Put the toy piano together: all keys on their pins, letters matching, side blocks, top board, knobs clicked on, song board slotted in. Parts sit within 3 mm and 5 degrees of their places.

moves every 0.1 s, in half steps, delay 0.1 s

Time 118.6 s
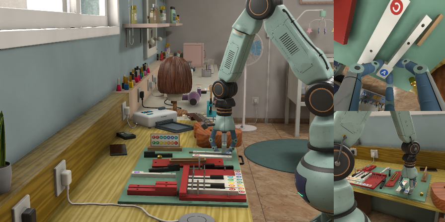C511 R555621669500600500509500600032t500476647i520512647m479513647e583481640

Rt500505498i498497499m504496498
Rt500506498i497496499m505495498
Rt500507497m505494497
Rm505493497
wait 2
R499484498
R500464491
R496438466
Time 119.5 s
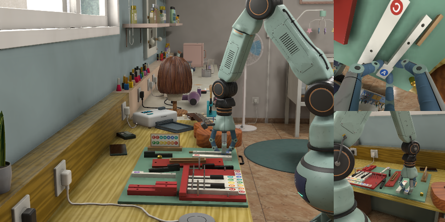C511 R554620669500600500508500600030t500477647i519512647m481512646e584480640

R492420437500498500500
R489428409500496500500
R487448392499496498500
R484474387
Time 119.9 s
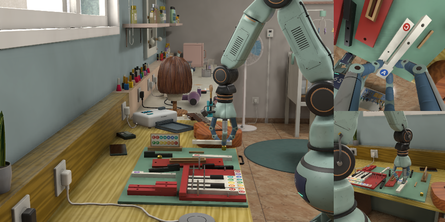C511 R553605656499600501507499600030t500476647i519511647m481512646e595471627

R483492385499498498500
R485500384500496500500
R484502382498496501500
R484502382497496499500
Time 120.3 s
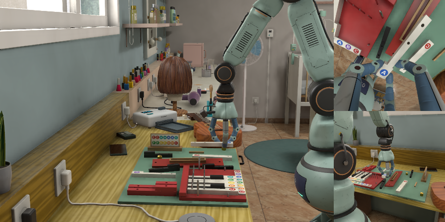C511 R550602631501600502505498600030t500476647i519511647m481512646e600469619

R485504384497496499500
R485516393
R487530405497498499500
R492532437
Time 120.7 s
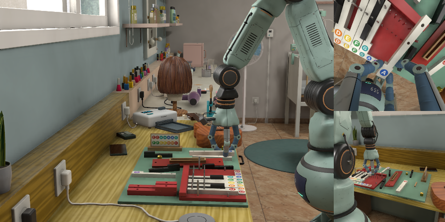C511 R547603607501600502502498600030t500476647i519511647m481512646e597470614

R497528468
R499518489
hold
hold
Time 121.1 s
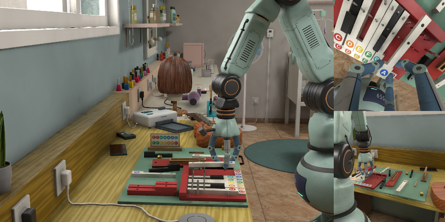C511 R546609598501600502501498600030t500476647i519511647m481512646e590472610

hold
hold
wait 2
R504506498499500503500
R505512497
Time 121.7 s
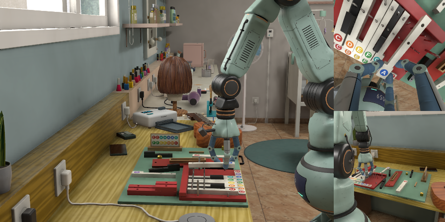C511 R546609598501600501501499600030t500476647i519511647m481512646e590473610

R504510498499500503500
R500508500
R500508500
R500508500
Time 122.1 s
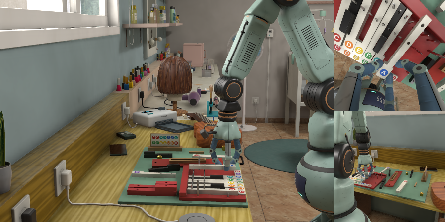C511 R546611598499600500502500600030t500476647i519511647m481512646e589473610

R500508500
R500510500
R501510502
R501510502501498502500
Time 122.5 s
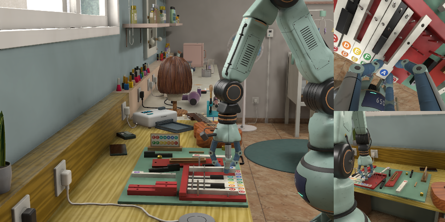C511 R546613598499600500501500600030t500476647i519511647m481512646e588474610

R500508500
R500506500
hold
hold
